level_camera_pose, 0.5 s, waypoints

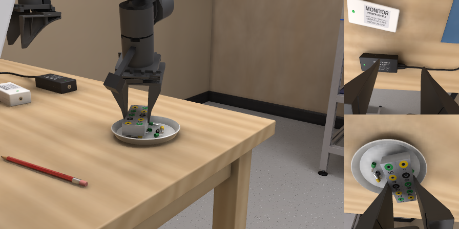R -62 231 682, 0 97 25, -100 -1 6, 39. L -386 141 985, 0 100 -1, -70 1 71, 75. Camera 264, 0 32 95, 100 -1 0
R484558421500597525400499506039 L404535496500600499430501571075

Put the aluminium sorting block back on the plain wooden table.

R484557420499597523400498508036
